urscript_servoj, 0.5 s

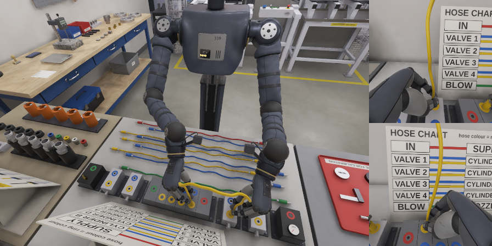R joints 45 5 -42 73 10 -57 74, 706 24 94, 24 51 -82, 94 -33 7, 0, tips 16 37 124, 16 55 126, 7 44 66, -10 42 57, -22 42 53. L joints 33 14 -11 79 30 -56 37, 708 174 92, 24 -58 -78, -95 -31 -6, 0, tips 18 -37 124, 18 -54 126, 7 -45 66, -10 -41 59, -22 -41 53. Torso joints 763. Base. Camera 940 94 674, -69 -20 -70, -24 97 -4
servoj([0.7806, 0.0829, -0.7377, 1.2679, 0.1718, -0.9956, 1.2870]) # right
rq_move(255) # right
set_thumb([0.016, 0.037, 0.124]) # right
set_index([0.016, 0.055, 0.126]) # right
set_middle([0.007, 0.044, 0.066]) # right
set_ring([-0.010, 0.042, 0.057]) # right
set_little([-0.022, 0.042, 0.053]) # right
servoj([0.5749, 0.2441, -0.1929, 1.3814, 0.5195, -0.9847, 0.6492]) # left
rq_move(255) # left
set_thumb([0.018, -0.037, 0.124]) # left
set_index([0.018, -0.054, 0.126]) # left
set_middle([0.007, -0.045, 0.066]) # left
set_ring([-0.010, -0.041, 0.059]) # left
set_little([-0.022, -0.041, 0.053]) # left
set_torso([0.763])
set_base([0.000, 0.000, 0.0000])

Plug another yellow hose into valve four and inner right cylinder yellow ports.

servoj([0.6630, 0.2171, -0.7816, 1.6967, 0.1449, -1.3200, 1.3093]) # right
rq_move(226) # right
set_thumb([0.015, 0.028, 0.124]) # right
set_index([0.015, 0.065, 0.125]) # right
set_middle([0.006, 0.044, 0.073]) # right
set_ring([-0.010, 0.040, 0.064]) # right
set_little([-0.021, 0.039, 0.059]) # right
servoj([0.3799, 0.3598, -0.1724, 1.7959, 0.4615, -1.2145, 0.7396]) # left
rq_move(227) # left
set_thumb([0.015, -0.029, 0.124]) # left
set_index([0.015, -0.066, 0.126]) # left
set_middle([0.006, -0.043, 0.074]) # left
set_ring([-0.010, -0.040, 0.065]) # left
set_little([-0.022, -0.040, 0.059]) # left
set_torso([0.764])
set_base([0.000, 0.000, -0.0004])
